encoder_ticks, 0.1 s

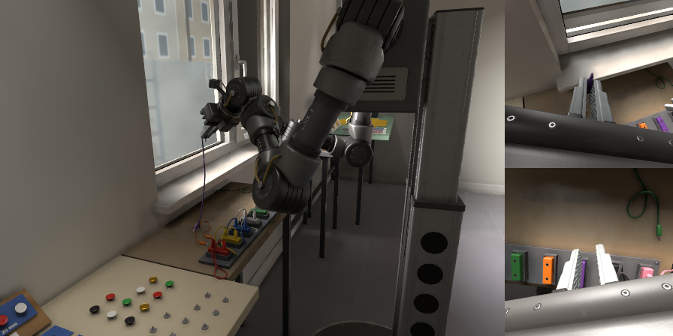R joints 0 5 -18 117 14 -98 -9, 445 -193 847, 30 5 -95, 24 -97 2, 22. L joints 22 10 -44 129 33 -91 -16, 526 70 1051, 72 -30 -62, -49 -85 -16, 8. Torso joints 832. Base. Camera 53 1012 1235, 31 -91 -27, -95 -32 -2
2052,2101,1849,3375,2203,933,1944,22,2303,2160,1543,3514,2419,1010,1863,8,832,0,0,2048

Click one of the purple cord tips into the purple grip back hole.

2052,2100,1849,3375,2203,933,1944,22,2316,2155,1508,3537,2400,1047,1960,0,832,0,0,2048
